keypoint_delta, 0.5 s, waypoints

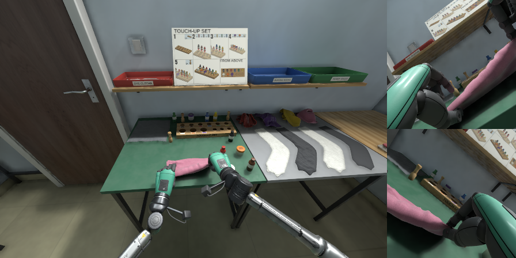R 79 492 395, -14 83 54, -22 -56 80, 0, tips 16 39 125, 16 52 126, 6 45 63, -10 43 56, -22 41 51. L -90 519 374, 8 57 82, -5 82 -57, 20, tips 15 -22 124, 15 -70 125, 6 -44 74, -10 -40 66, -21 -39 59. Base. Head 0 28. Camera 1296, 0 59 81, 100 0 0

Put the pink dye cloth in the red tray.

R492499528508513473508517476t502521492i504481493m500500500r500500500l501499501 L500501498500494503500504496t500493500i501506499m500500500r500500500l499500500 B500500500
